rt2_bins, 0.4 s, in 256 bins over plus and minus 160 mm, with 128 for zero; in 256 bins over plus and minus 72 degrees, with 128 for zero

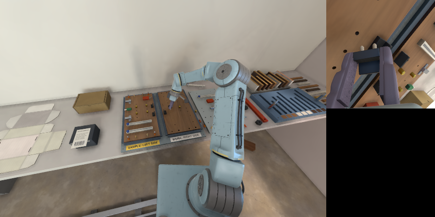R 532 150 71, -44 27 -85, -81 28 51, 29. Base. Head 2 49. Camera 18 187 656, 65 2 -76, 3 -100 0

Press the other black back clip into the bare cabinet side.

0 162 153 118 151 86 152 255 128 128 128 128 128
